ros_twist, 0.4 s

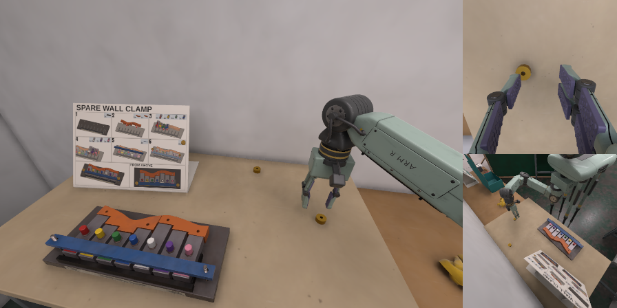R 668 -75 95, -1 0 -100, -10 100 0, 50. Base. Camera 241 28 482, 80 27 -54, 32 -95 0

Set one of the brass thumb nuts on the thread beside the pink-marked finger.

twist: {linear: {x: 0.040, y: -0.062, z: -0.085}, angular: {x: 0.01, y: -0.02, z: -0.21}}
gripper: {position: 0.050}
cmd_vel: {linear: {x: 0.000, y: 0.000}, angular: {z: 0.000}}
